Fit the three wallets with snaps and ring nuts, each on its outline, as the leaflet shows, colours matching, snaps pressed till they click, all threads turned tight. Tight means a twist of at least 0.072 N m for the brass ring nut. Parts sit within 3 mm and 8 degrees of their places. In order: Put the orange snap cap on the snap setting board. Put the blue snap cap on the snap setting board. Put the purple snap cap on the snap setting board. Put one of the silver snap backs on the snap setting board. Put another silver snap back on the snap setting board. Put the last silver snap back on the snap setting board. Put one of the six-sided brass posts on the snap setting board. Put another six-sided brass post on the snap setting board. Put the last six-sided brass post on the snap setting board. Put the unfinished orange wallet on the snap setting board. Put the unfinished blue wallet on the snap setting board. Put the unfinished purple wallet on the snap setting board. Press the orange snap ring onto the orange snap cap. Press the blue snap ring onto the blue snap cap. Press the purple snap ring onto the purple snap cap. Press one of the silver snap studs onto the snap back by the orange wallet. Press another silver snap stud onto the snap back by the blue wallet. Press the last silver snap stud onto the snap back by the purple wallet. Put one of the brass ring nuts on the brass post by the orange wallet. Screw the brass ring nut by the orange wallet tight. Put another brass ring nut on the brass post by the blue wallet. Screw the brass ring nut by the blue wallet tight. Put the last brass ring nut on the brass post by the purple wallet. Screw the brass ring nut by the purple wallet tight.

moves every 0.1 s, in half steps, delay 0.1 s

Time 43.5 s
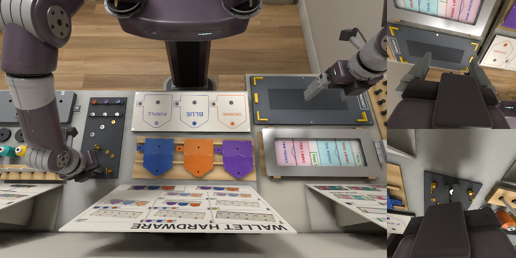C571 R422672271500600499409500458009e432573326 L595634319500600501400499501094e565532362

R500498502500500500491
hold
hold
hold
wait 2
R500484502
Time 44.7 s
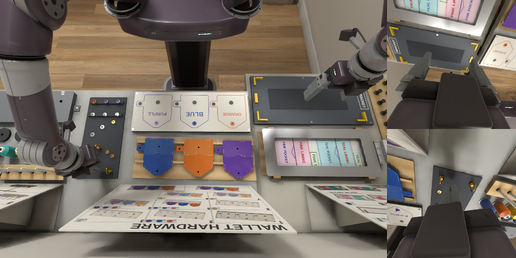C571 R428660274500600498409499458003e437560331 L595634319500600501400500501094e565532362

R594488550
R596496550
R598498551
R598498553
R596498552
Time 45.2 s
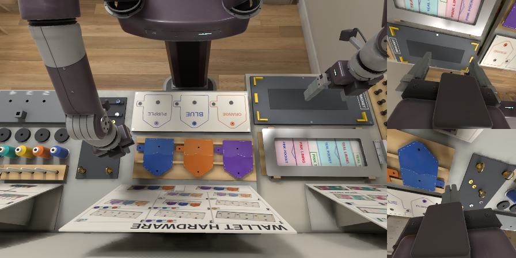C571 R454658287500600498409499458003e452551337 L595634319500600501400500501094e565532362

R596498550
R596500552
R596500550
R594500552
R594498552
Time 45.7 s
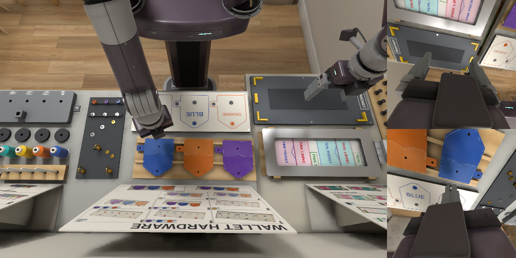C571 R480658300500600499409499459003e466547344 L595634319499600501400499501094e565532362

R596498550
R596500550
R596500552
R596498552
R596498550
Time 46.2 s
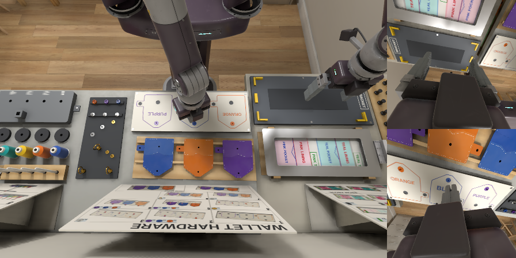C571 R505658314500600499409499459003e481547352 L595634319499600501400499501094e565532362

R596500550
R596502550
R592508550
R578524545
R563540536
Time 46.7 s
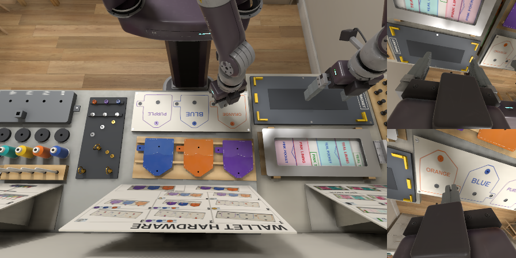C571 R531659327500600499409500458003e495553359 L595634319500600501400499501094e565532362

R536542519
R513534507
R500518504
hold
hold
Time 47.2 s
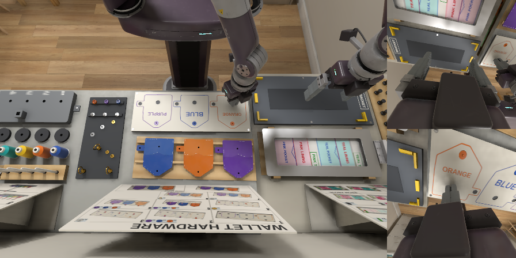C571 R537667330501600499409501458003e500559359 L595634319499600501400499501094e565532362

hold
hold
hold
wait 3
R500504500
R500508498500498500500
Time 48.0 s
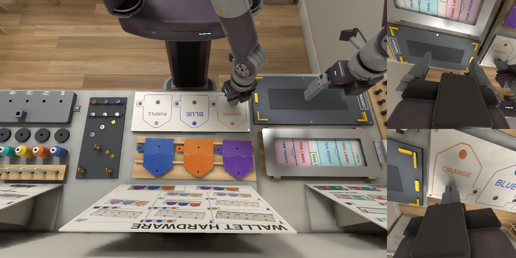C571 R537668330501600500409501458003e500559358 L595634319499600501400499501094e565532362

R500510498
R500508500
R498508502
R498506502
R498506502
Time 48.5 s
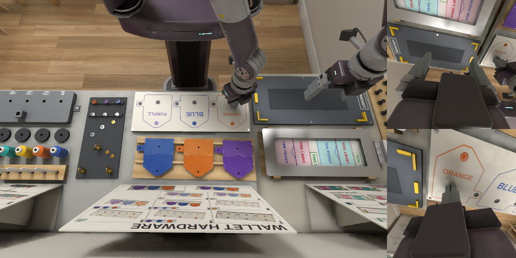C571 R538670330501600500409501458003e501561358 L595634319499600501400499501094e565532362

hold
hold
hold
R498498502
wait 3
R498498502500500500510
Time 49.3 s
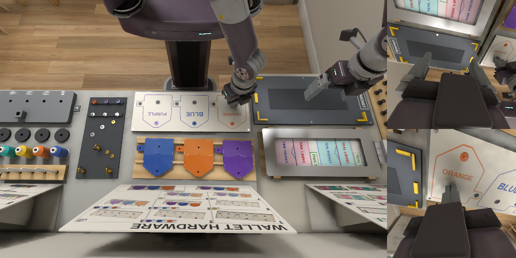C571 R538670330501600500409501458003e501561358 L595634319499600501400499501094e565532362

R498498502500500500507
hold
R498484502
R494466501
R466458495
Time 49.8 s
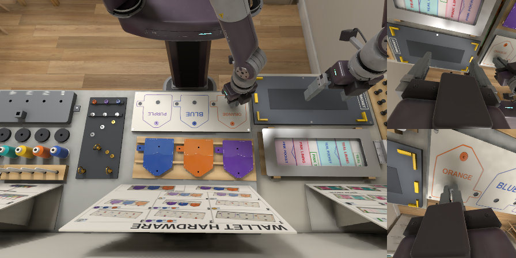C571 R537667330501600500409501458009e499559358 L595634319499600501400499501094e565532362

R433456488
R407468482
R393484481
R387494480
R387498480
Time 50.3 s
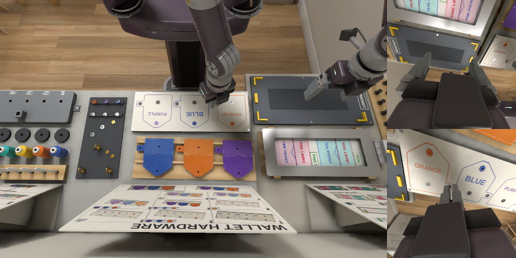C571 R514661325501600500409501458009e485548356 L595634319499600501400499501094e565532362

R389500480
R387498480
R387498480
R387500480
R387500478
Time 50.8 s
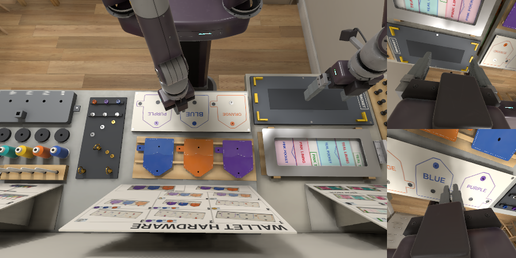C571 R484661319501600500409501458009e468544351 L595634319499600501400499501094e565532362

R387498478
R385500480
R387500480
R387498480
R387498480
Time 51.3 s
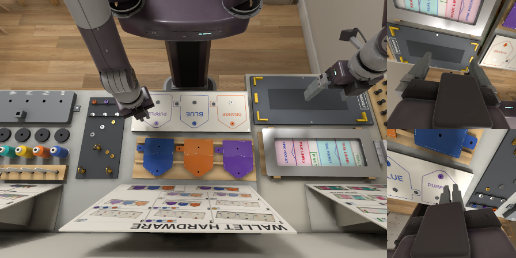C571 R454661313501600500409501458009e450543347 L595634319499600501400499501094e565532362

R387500480
R387500480
R393500481
R403500482
R431506488
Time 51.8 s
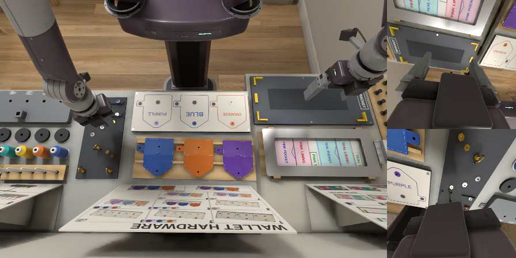C571 R426661307501600499409501458009e433546345 L595634319499600501400499501094e565532362

R462514495
R486512499
hold
hold
hold
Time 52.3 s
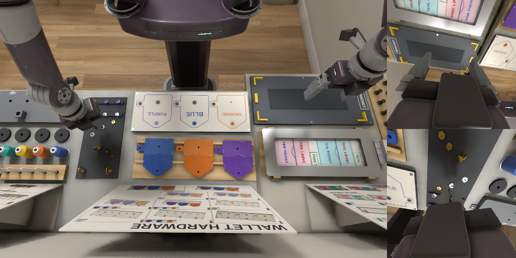C571 R421663306500600499409500458009e431548344 L595634319499600501400499501094e565532362

R498514504500502500500
R498528504
R498532502500502500500
R500528502
R500520502
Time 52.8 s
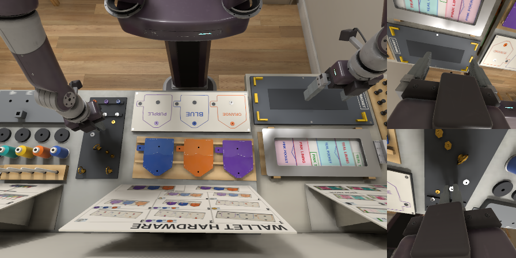C571 R421670306500600500409500459009e430552341 L595634319500600501400500501094e565532362

R500514502
R500508502
R500504502
hold
R500500502
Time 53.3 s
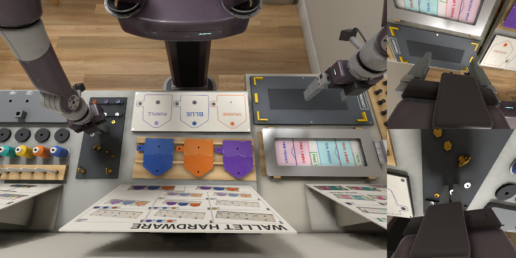C571 R421672306500600500409500459009e429554339 L595634319500600501400500501094e565532362

R500500502500500500491
hold
hold
hold
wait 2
R500482502
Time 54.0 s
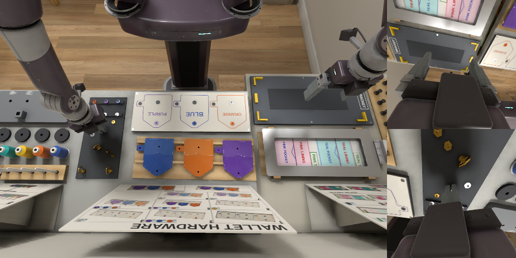C571 R421672306500600500409500459002e429554339 L595634319500600501400499501094e565532362

R506464503
R531452509
R559448517
R582460525
R596478528
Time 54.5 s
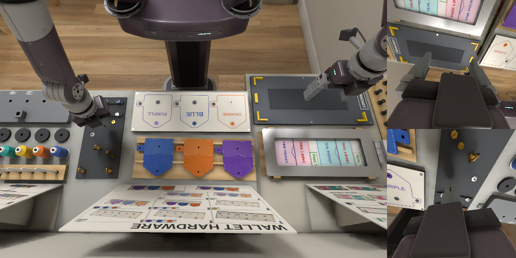C571 R432661309499600499409499459002e438545346 L595634319500600501400500501094e565532362

R602492531
R602498531
R604498531
R604498531
R604500531
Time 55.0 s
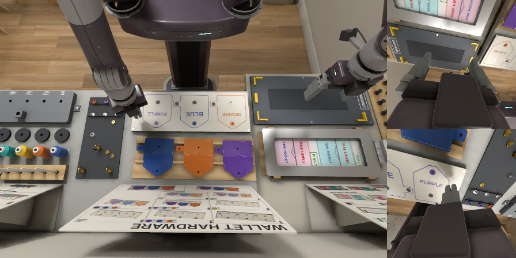C571 R460660317499600499409499459002e455542350 L595634319500600501400500501094e565532362

R604500531
R604500531
R602500531
R602500531
R600502531
